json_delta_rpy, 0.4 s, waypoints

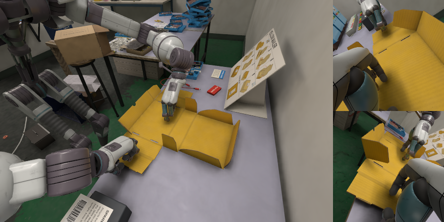R 622 -220 17, 2 10 -99, 18 98 10, 17, tips 24 31 133, 25 84 135, 9 54 93. L 689 67 17, 1 -1 -100, -3 100 -1, 39, tips 21 -18 147, 21 -100 149, 9 -54 93. Base. Camera 878 -413 533, -29 66 -70, 93 36 -5

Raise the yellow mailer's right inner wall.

{"right": {"position": {"x": 4.9, "y": 37.7, "z": 31.8}, "rotation": {"roll": 0.8, "pitch": 0.6, "yaw": 0.5}, "grip": 0.07, "thumb": {"thumb_x": -0.7, "thumb_y": 8.4, "thumb_z": -3.0}, "index": {"index_x": -0.2, "index_y": 0.1, "index_z": 0.2}, "middle": {"middle_x": 0.0, "middle_y": 0.2, "middle_z": -0.5}}, "left": {"position": {"x": -1.7, "y": 1.1, "z": -19.1}, "rotation": {"roll": 0.2, "pitch": 0.8, "yaw": -0.6}, "grip": 0.31, "thumb": {"thumb_x": -1.7, "thumb_y": -0.2, "thumb_z": -0.3}, "index": {"index_x": 1.0, "index_y": 2.0, "index_z": 0.9}, "middle": {"middle_x": 0.0, "middle_y": 0.0, "middle_z": 0.1}}, "base": {"forward": 0.1, "left": 0.0, "turn_left": 0.0}}
